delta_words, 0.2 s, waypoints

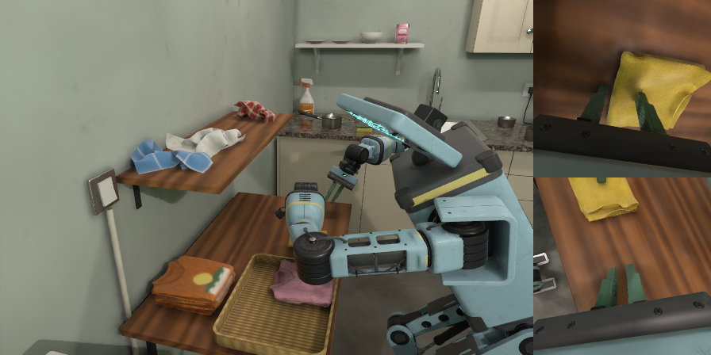R 242 613 1306, -53 77 -36, -83 -39 40, 14. L 126 674 1077, 4 99 16, 24 -16 96, 44. Base. Camera 1491, 0 37 93, 100 1 0

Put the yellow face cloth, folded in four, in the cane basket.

R right 0 tipaway 0 L down 1 away 2 tipaway 1 close 4 B500500500
